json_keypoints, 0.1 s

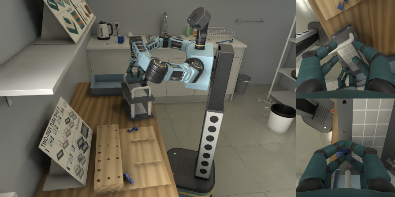R 417 0 204, -8 13 -99, 85 53 0, 0, tips 19 -7 131, 19 5 131, -19 6 131, -19 -6 131. L 411 207 320, 0 0 -100, 100 0 0, 34, tips 19 25 132, 19 -25 131, -19 -24 131, -19 24 131. Base. Camera 49 1370 859, 21 -85 -49, -97 -25 2
{"right": {"points": [426.8, -15.0, 323.0, 408.3, -4.8, 204.5, 425.2, 5.8, 204.4], "thumb": [18.7, -7.2, 131.2], "index": [18.6, 5.1, 131.3], "middle": [-18.6, 6.1, 131.3], "ring": [-18.6, -6.3, 131.2]}, "left": {"points": [411.2, 207.5, 440.4, 438.1, 207.1, 320.4, 384.4, 207.1, 320.4], "thumb": [19.0, 25.1, 131.6], "index": [18.6, -24.8, 131.2], "middle": [-18.6, -24.2, 130.9], "ring": [-18.6, 24.0, 130.8]}, "base": [0.0, 0.0, 0.000]}

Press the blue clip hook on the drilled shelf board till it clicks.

{"right": {"points": [426.1, -15.1, 309.6, 407.6, -4.9, 191.0, 424.5, 5.7, 191.0], "thumb": [18.7, -3.8, 129.6], "index": [18.6, -1.1, 128.6], "middle": [-18.6, -0.2, 128.5], "ring": [-18.6, 0.2, 128.5]}, "left": {"points": [411.2, 207.3, 440.4, 438.2, 206.9, 320.4, 384.3, 207.0, 320.4], "index": [18.6, -25.6, 131.1], "middle": [-18.6, -23.7, 131.1], "ring": [-18.6, 24.0, 130.7]}, "base": [0.1, 0.1, 0.000]}
